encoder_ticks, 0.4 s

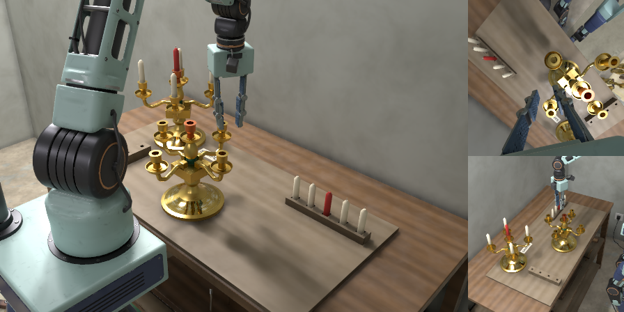R joints -25 27 -9 99 5 55 131, 501 150 1067, -1 0 -100, -89 46 0, 36. Torso joints 441. Base. Camera -275 -615 1613, 62 60 -51, 70 -71 1
1765,2352,1942,3176,2105,2673,3537,36,441,0,0,2048

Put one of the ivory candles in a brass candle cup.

1881,2456,1979,3100,2096,2639,3268,36,441,0,0,2048
